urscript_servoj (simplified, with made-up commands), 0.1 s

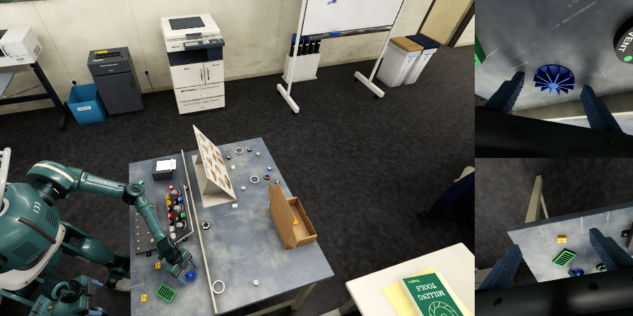R joints 58 45 -65 135 62 -97 51, 354 -123 922, 23 12 -96, -49 87 -1, 94. L joints 60 17 -74 63 47 -56 30, 635 76 780, 46 -16 -87, 32 95 0, 78. Torso joints 387. Base. Camera 921 -282 2009, -13 67 -73, 98 20 1
right: servoj([1.0038, 0.7777, -1.1343, 2.3564, 1.0745, -1.6990, 0.8965])
right: rq_move(37)
left: servoj([1.0394, 0.2977, -1.2994, 1.0964, 0.8245, -0.9695, 0.5302])
left: rq_move(74)
set_torso([0.387])
set_base([0.000, 0.000, 0.0000])

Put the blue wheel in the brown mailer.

left: servoj([1.0389, 0.2950, -1.2989, 1.0903, 0.8239, -0.9654, 0.5285])
set_base([0.000, 0.000, -0.0001])
